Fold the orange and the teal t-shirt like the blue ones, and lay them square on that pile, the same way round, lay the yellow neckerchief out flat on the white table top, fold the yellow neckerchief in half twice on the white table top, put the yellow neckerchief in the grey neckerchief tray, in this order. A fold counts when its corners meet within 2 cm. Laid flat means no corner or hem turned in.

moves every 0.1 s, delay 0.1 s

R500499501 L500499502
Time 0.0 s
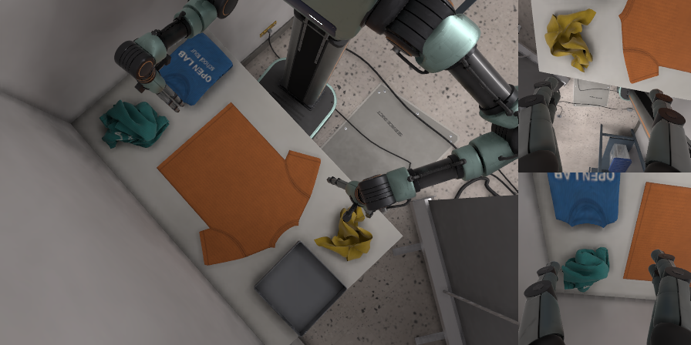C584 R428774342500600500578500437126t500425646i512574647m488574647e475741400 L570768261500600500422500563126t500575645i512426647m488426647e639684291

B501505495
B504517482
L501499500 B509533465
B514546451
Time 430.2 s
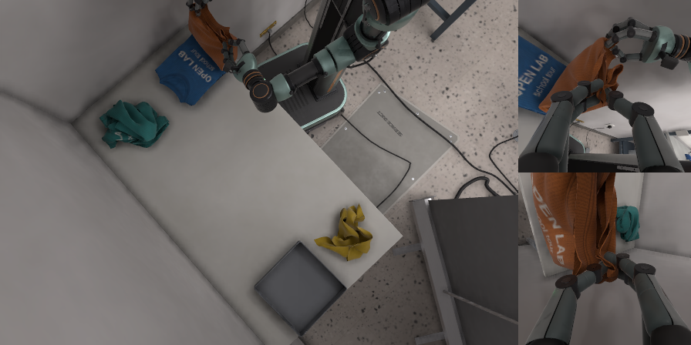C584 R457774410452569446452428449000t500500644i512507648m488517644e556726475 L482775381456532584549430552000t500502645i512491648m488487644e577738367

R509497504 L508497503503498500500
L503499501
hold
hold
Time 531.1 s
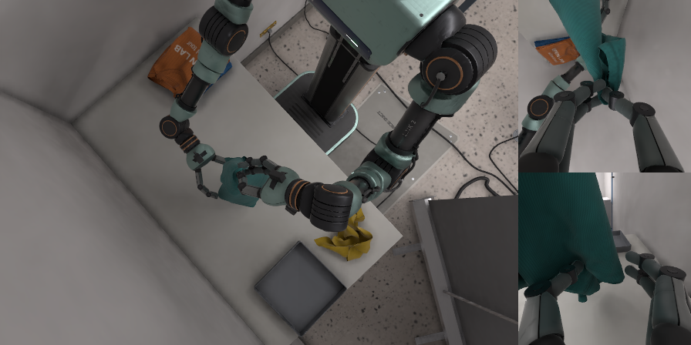C584 R476781269560524424421500438060t500461646i512537646m488538646e485720361 L494703272429562534437467430000t500503645i512494648m488493645e583729274

R502498500 L501503503
R502498500 L502503503
L502502503
R502499500 L502502502
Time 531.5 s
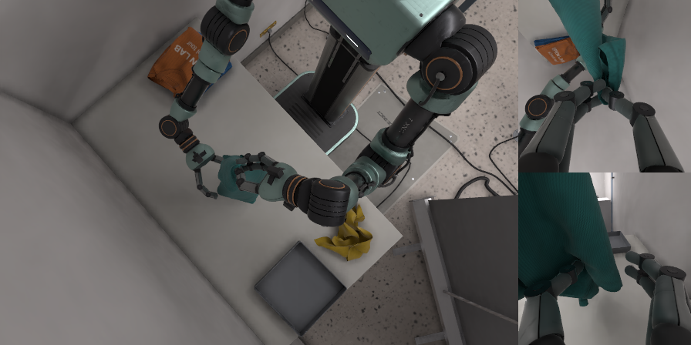C584 R476780269560524424421500438060t500461646i512537646m488538646e486721361 L493704274429562534437467430000t500503645i512494648m488493645e581730278

R502499501
L503502499
hold
hold
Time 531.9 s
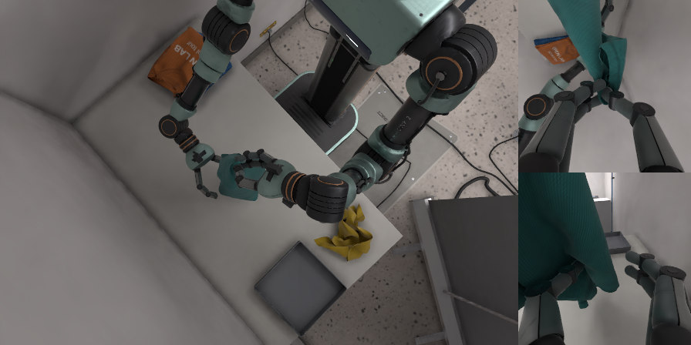C584 R476780269560524424421500438060t500461646i512537646m488538646e486722362 L492704276429562534437467430000t500503645i512494648m488493645e579730280

hold
hold
hold
R502500500
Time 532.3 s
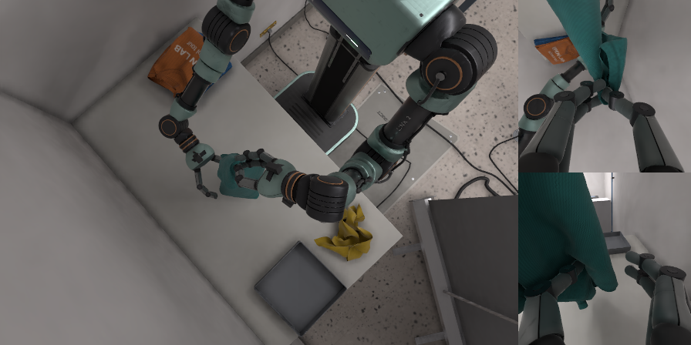C584 R476780269560524424421500438060t500461646i512537646m488538646e486722362 L492704276429562534437467430000t500503645i512494648m488493645e579731280

hold
hold
hold
hold
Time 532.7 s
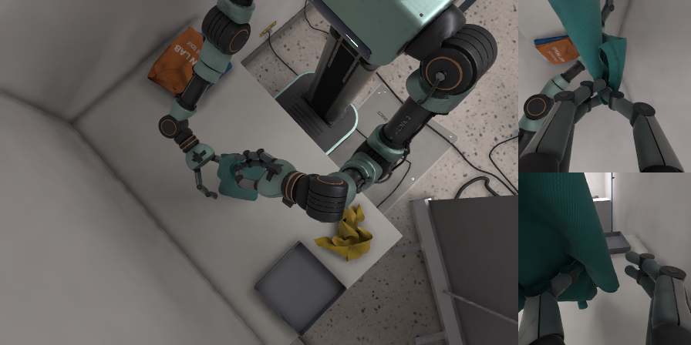C584 R476780269560524424421500438060t500461646i512537646m488538646e486722362 L492704276429562534437467430000t500503645i512494648m488493645e579731280

hold
R502500500
hold
hold
hold
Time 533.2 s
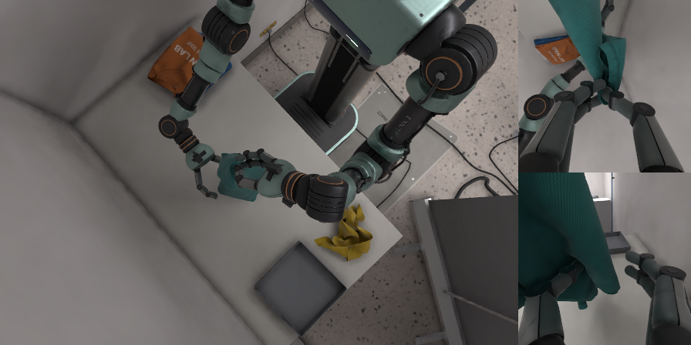C584 R476780269560524424421500438060t500461646i512537646m488538646e486722362 L492704276429562534437467430000t500503645i512494648m488493645e579731280

hold
hold
hold
hold
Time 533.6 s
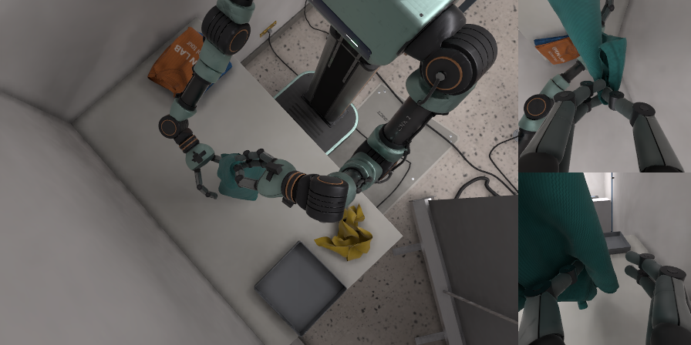C584 R476780269560524424421500438060t500461646i512537646m488538646e486722362 L492704276429562534437467430000t500503645i512494648m488493645e579731280

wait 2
R503500500t500505500i500495500m500495500
R504500500
Rt500505500m500495500
R504500501t500505500i500495500m500495500
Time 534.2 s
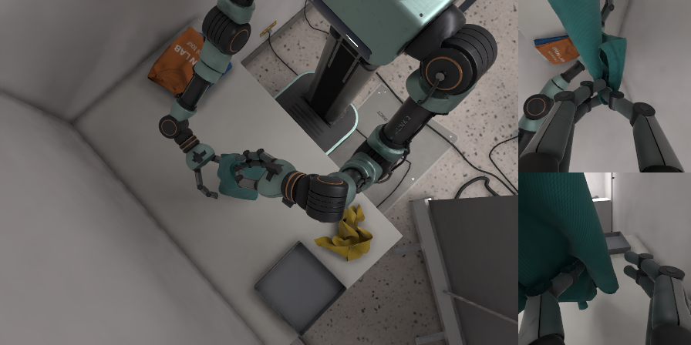C584 R476780269560524424421500438054t500464646i512535646m488535647e487722362 L492704276429562534437467430000t500503645i512494648m488493645e579731280

R504500501t500505500i500495500m500495500
R505501500t500505500i500495500m500495500
R504500500t500505500i500495500m500495500
R504500500t500505500i500495500m500495500
